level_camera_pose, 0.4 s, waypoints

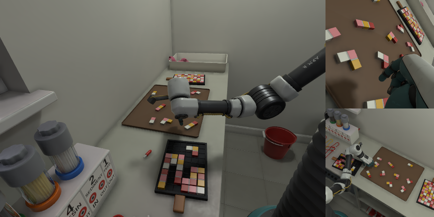R 47 453 634, 16 99 2, -4 -2 100, 39, tips 15 9 124, 15 83 126, 6 43 74, -10 40 66, -22 39 59. Base. Camera 526, -4 53 85, 100 7 0
R512613409516599502496498600039t500500500i500500500m500500500r500500500l500500500 B500500500

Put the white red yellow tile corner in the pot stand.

R528617446527596508477498597039m500500499r500500499
